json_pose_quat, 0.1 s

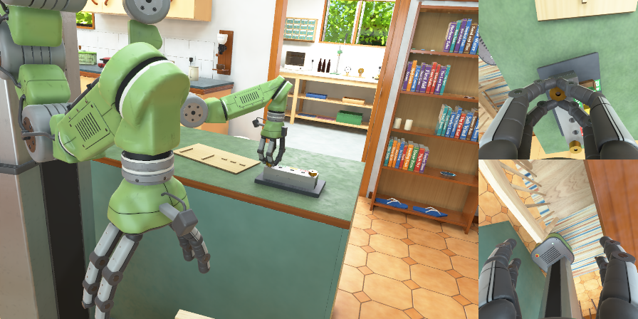R 328 -372 166, 2 0 -100, -62 -79 -1, 126, tips 18 -74 147, 18 74 147, -18 74 147, -18 -74 147. L 451 411 81, 0 -1 -100, 53 85 -1, 0, tips 19 3 144, 18 -9 145, -18 -6 145, -18 7 145. Base. Camera 472 -724 474, -11 94 -33, 99 14 8
{"right": {"position": [0.328, -0.372, 0.166], "rotation": [0.002, -0.945, 0.327, -0.011], "gripper": 0.126, "thumb": [0.018, -0.074, 0.147], "index": [0.018, 0.074, 0.147], "middle": [-0.018, 0.074, 0.147], "ring": [-0.018, -0.074, 0.147]}, "left": {"position": [0.451, 0.411, 0.081], "rotation": [0.001, 0.275, 0.961, -0.003], "gripper": 0.000, "thumb": [0.019, 0.003, 0.144], "index": [0.018, -0.009, 0.145], "middle": [-0.018, -0.006, 0.145], "ring": [-0.018, 0.007, 0.145]}, "base": [0.000, 0.000, 0.000]}

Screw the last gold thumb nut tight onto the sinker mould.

{"left": {"position": [0.451, 0.412, 0.082], "rotation": [0.001, 0.341, 0.940, -0.001], "thumb": [0.016, 0.001, 0.143], "index": [0.018, -0.001, 0.142], "middle": [-0.018, 0.005, 0.139], "ring": [-0.018, -0.005, 0.139]}}
